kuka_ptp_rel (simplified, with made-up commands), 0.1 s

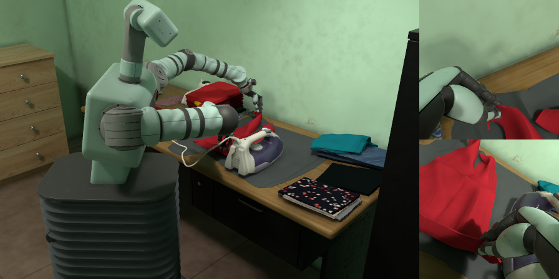R joints 103 -7 -91 77 -147 69 -103, 352 285 53, -16 14 -98, 86 50 -7, 0, tips 12 36 105, 19 44 106, 4 40 105. L joints 53 89 -69 56 133 -40 40, 531 651 65, 20 -43 -88, -61 -76 22, 0, tips 11 -32 104, 19 -42 105, 3 -39 105. Torso joints 183. Camera 331 -1213 788, -2 91 -42, 100 2 -1

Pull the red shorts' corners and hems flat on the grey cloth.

L: PTP_REL {A1 -1.93, A2 -1.18, A3 2.47, A4 -2.47, A5 4.40, A6 -1.40, A7 -3.51}
